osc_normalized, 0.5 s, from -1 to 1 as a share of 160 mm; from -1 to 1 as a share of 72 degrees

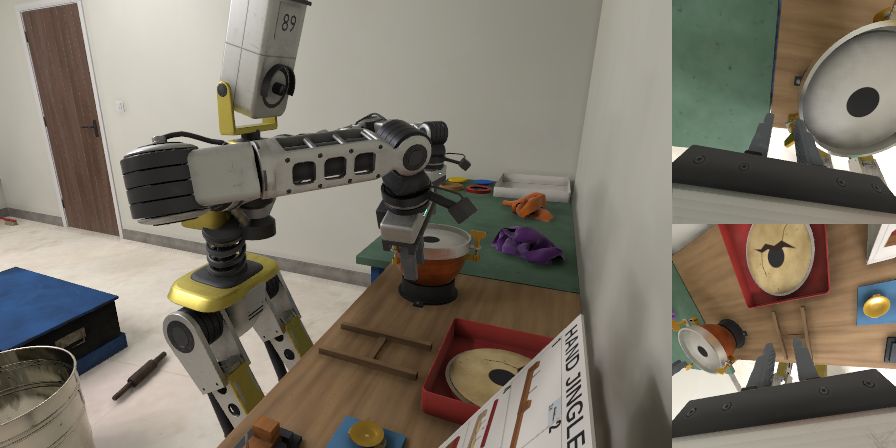R 456 -149 235, 0 37 -93, 0 -93 -37, 26. L 355 343 180, 0 0 -100, -10 -99 0, 29. Base. Camera 628 -764 504, -43 85 -30, 90 44 -2

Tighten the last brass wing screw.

[0.000, 0.000, 0.000, 0.000, 0.000, 0.000, 0.52, -0.103, -0.080, 0.000, 0.005, 0.000, 0.034, 0.46, 0.000, 0.000, 0.000]
